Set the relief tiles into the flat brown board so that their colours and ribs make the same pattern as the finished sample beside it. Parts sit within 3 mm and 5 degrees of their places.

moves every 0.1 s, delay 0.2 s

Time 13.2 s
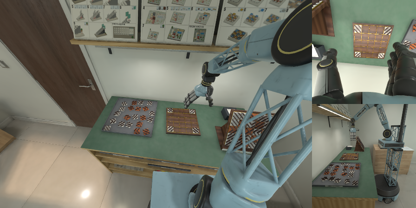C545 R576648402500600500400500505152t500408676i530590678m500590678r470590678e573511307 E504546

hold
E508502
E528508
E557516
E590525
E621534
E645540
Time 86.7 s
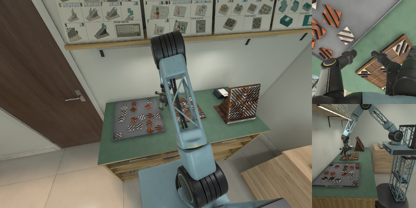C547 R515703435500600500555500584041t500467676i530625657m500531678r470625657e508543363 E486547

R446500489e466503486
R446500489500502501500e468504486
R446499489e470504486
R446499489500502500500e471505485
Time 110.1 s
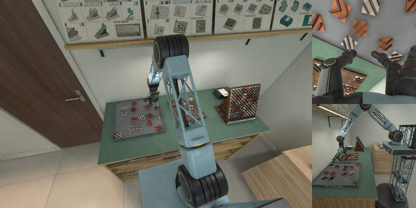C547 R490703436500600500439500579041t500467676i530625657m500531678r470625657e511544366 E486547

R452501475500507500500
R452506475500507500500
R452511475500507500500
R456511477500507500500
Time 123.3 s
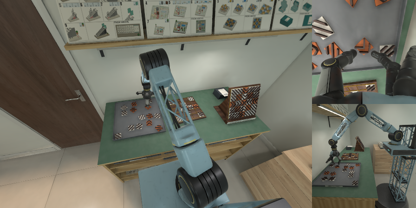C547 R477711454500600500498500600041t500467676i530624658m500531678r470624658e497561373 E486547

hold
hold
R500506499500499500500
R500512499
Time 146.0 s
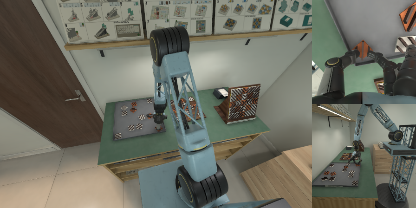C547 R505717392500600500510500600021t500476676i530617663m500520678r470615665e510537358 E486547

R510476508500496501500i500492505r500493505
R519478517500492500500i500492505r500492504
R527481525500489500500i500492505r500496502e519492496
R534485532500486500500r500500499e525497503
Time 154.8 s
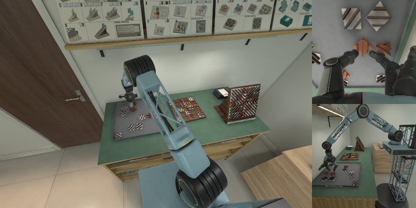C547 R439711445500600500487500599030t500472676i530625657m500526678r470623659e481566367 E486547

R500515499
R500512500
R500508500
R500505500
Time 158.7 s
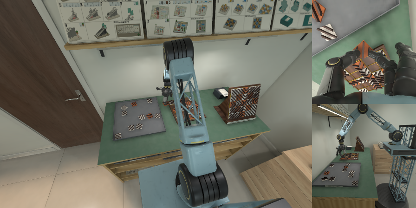C547 R526703455500600500534500594021t500477676i530595676m500522678r470595677e521550374 E486547

R551503506500508499500
R545503505500507500500
R535505504500506500500
R527506503500504500500
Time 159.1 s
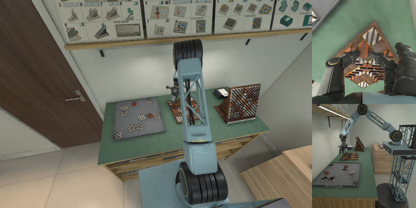C547 R547704458500600500545500589021t500477676i530595676m500522678r470595677e532552376 E486547

R516506502500503500500
R509506501
R504506500
R501506500
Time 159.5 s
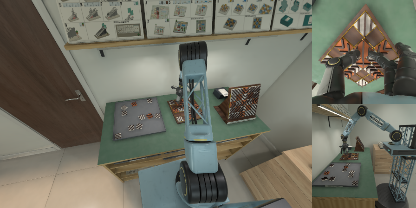C547 R557706459499600500550501586021t500477676i530595676m500522678r470595677e538555379 E486547

R500504500
R500502500
hold
R500500500
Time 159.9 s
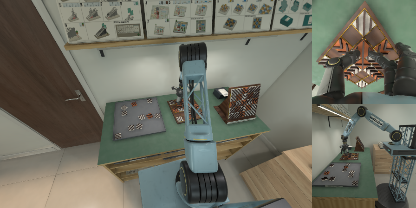C547 R558709459500600500550500586021t500477676i530595676m500522678r470595677e539556380 E486547

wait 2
R500504500500500499500
R500509500
R499512500
R499510500500499499500
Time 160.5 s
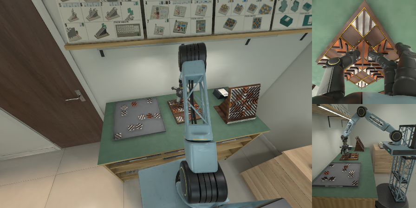C547 R558710460500600500550500586021t500477676i530595676m500522678r470595677e538557380 E486547

R500508499
R499507500
R500505500
hold
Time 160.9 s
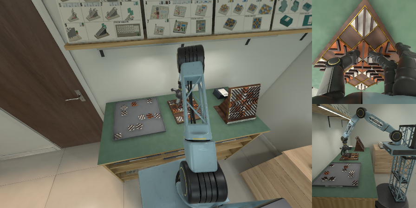C547 R558714459501600500549500587021t500477676i530595676m500522678r470595677e538560382 E486547

R500501500
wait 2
Rt500507497i500502499m500489496r500503498
R500500500t500502499i500513493m500495498r500514492
Rt500497499i500521487m500501499r500522487
Rt500495500i500525484m500504500r500521487
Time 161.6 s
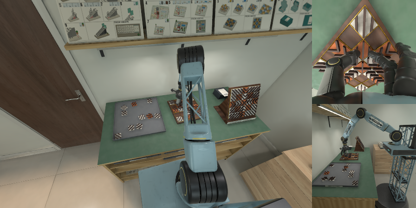C547 R558715460501600500549500587021t500477676i530596675m500522678r470596676e538560382 E486547

Rt500495500i500518487r500515489
R500498500r500510492
R500493500t500497500
R499487499t500499500r500504497
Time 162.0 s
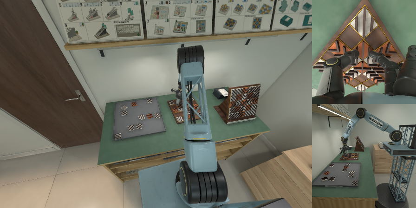C547 R558715459501600500549500587028t500473676i530622659m500525678r470620661e538560382 E486547

R495480497
R488478495500499500500
R478479490500497500500
R468484485499496500500
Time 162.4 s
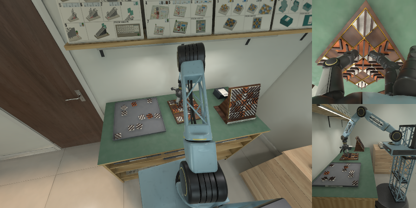C547 R557709459501600500549499587030t500472676i530624657m500525678r470625657e537557380 E486547

R459491481499495500500
R452497479499494500500
R449500478500494501500
R449500477500494501500
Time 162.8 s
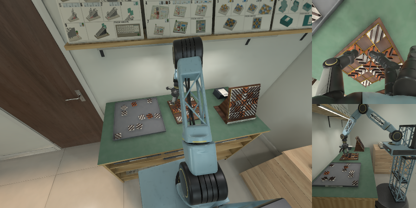C547 R543703453501600500544500590031t500472676i530624657m500525678r470625657e531550375 E486547

R449500477500494500500
R448500477499493500500
R448500477499493500500
R449501477500493501500
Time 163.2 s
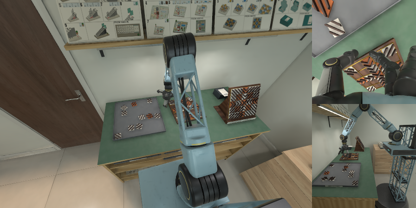C547 R522703443501600500536499593031t500472676i530624657m500525678r470625657e521545369 E486547

R449506477500494501500
R450511478500494500500
R454512480499494500500
R460509482499495500500
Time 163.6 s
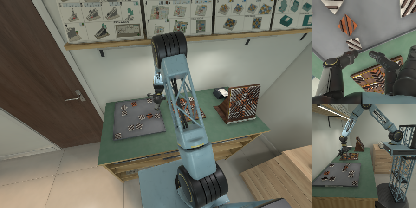C547 R501705434500600500527500596031t500472676i530624657m500525678r470625657e510542364 E486547

R469507486500496501500
R476508490500497501500
R485509494
R492508497500499500500
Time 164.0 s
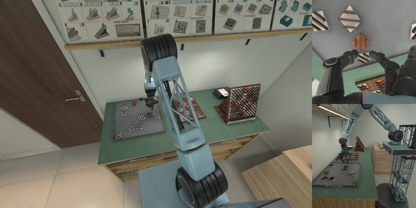C547 R486709427500600500520500598031t500472676i530624657m500525678r470625657e501544362 E486547

R497505498
hold
hold
hold
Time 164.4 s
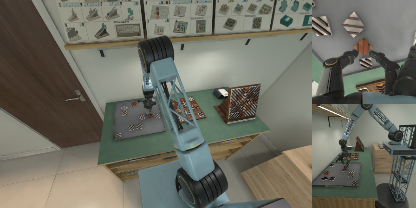C547 R483711425500600500519500598031t500472676i530624657m500525678r470625657e499546362 E486547

R500506501
R499512501500499500500
R499516501
R499513501
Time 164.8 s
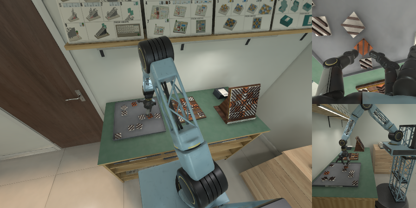C547 R483713426500600500519500598031t500472676i530624657m500525678r470625657e498546362 E486547

R500508500
R500505499
hold
hold
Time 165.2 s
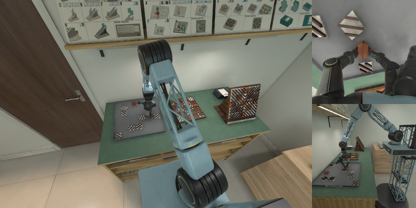C547 R482718426500600500518500598031t500472676i530624657m500525678r470625657e498550365 E486547

Rt500500501
hold
Rt500501501m500498500
Rt500504500m500495500
Rt500505500
Rt500505500m500500499
Rt500506500m500501500
Rt500505500m500501500
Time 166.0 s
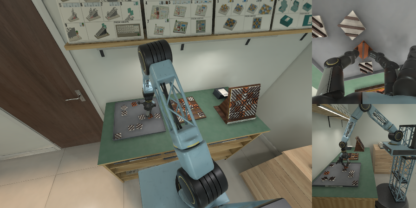C547 R482717426500600500518500598026t500475676i530624657m500524679r470625657e498550365 E486547

R501502501t500505500
Rt500505500
Rt500502499m500497499
Rt500504498i500497503m500492498r500498502
Rt500507497i500493506m500488496r500493506
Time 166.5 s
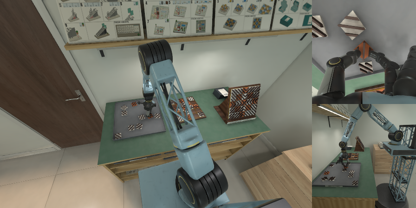C547 R482717426500600500518500598022t500479676i530624657m500525678r470625657e498550365 E486547

Rm500488496r500491508
R500501500i500492506r500491507
R500495500500499500500i500492506r500492506
R501487500i500492506r500492506
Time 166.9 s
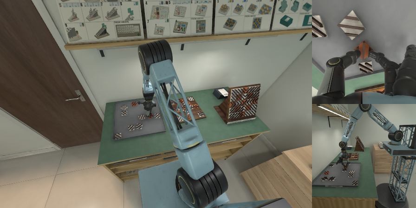C547 R482717426500600500518500598022t500479676i530618663m500524678r470618663e498550365 E486547

R506479500500500500500i500492505r500492505
R513476501500502500500i500492505
R525478503500503500500i500493504
R537481505500503500500i500493504r500495503
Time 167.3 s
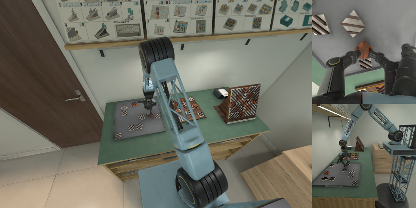C547 R484712426500600500518500598022t500479676i530608670m500524678r470608670e499547363 E486547

R549484506500504500500i500494503r500493504
R555488507500505500500
R558493506500506500500i500496502
R559498506499506500500
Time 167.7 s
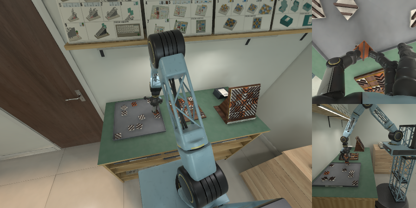C547 R500704428500600500523500597022t500479676i530600674m500524678r470601674e508540361 E486547

R559499507499505500500i500496501r500498501
R559500508500505500500
R558500507500505500500
R558500507500505500500
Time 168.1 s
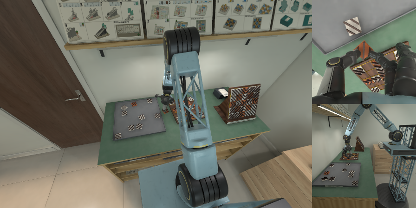C547 R524703431500600500530501595022t500479676i530596676m500524678r470599675e521539363 E486547

R558500507500505499500e527503506
R559500507500506499500e527504506
R558500507500506500500e528505506
R559500507500506500500
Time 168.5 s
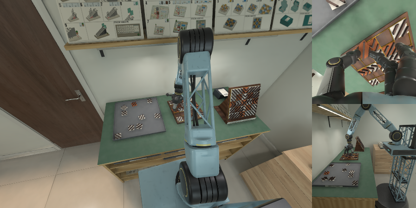C547 R547703434500600500537500593022t500479676i530595676m500524678r470598675e534540366 E486547

R559501507500505500500
R557502507501505499500
R553503506501505499500
R546503505500504500500
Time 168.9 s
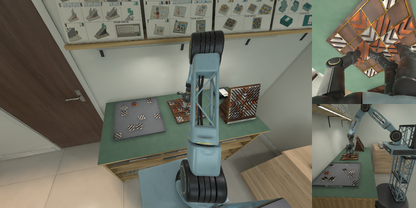C547 R571704437500600500544501590022t500479676i530595676m500524678r470598675e546542369 E486547

R536504504500503500500
R527506503
R516507502501502499500
R509506501
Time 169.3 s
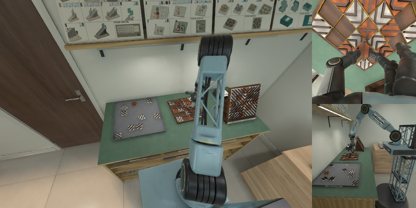C547 R588705439500600500549501587022t500479676i530595676m500524678r470598675e556546371 E486547

R504506500
R502505500500500500500
R500504500
R499503500
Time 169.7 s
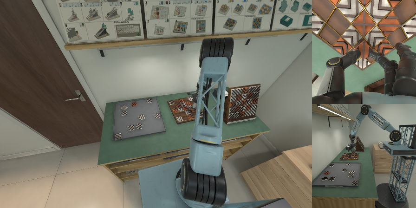C547 R592708440500600500550500586022t500479676i530595676m500524678r470598675e559549373 E486547

hold
R500500500
hold
hold
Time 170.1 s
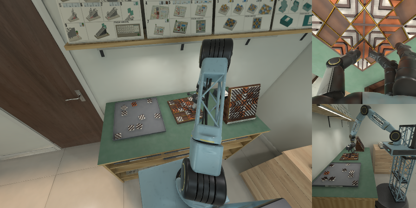C547 R592709440500600500550500586022t500479676i530595676m500524678r470598675e560550374 E486547

R499504500499500500500
R498509499499499499500
R498511499499499499500
R499509500
R500508500
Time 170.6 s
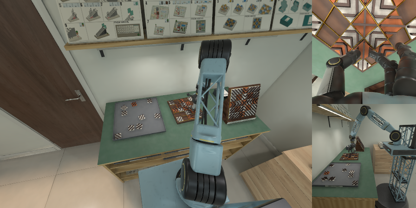C547 R592712440501600499550500587022t500479676i530595676m500524678r470598675e559551374 E486547

R500507500
R500504500
R500501500
R500501500
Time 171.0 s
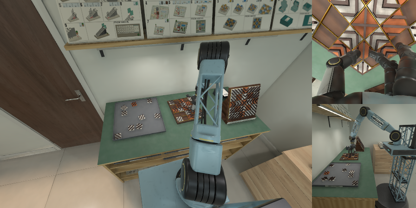C547 R592715440501600499550501587022t500479676i530595676m500524678r470598675e559553376 E486547

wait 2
Rt500507498i500502499m500490497r500502499
R500500500t500501499i500514493m500494499r500512493
Rt500496500i500519490m500500499r500516490
Rt500494500i500522486m500502500r500522485
Rt500493500i500518487r500517487
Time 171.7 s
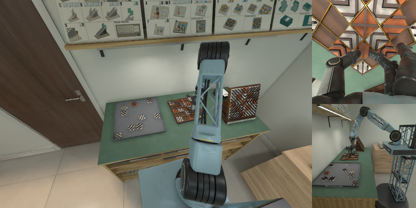C547 R592715440501600499550501587022t500478676i530603672m500523678r470604672e559553376 E486547

R500498500t500494500r500511491
R500493500t500495500
R499486500t500499500r500504496
R494480500500502500500r500503497
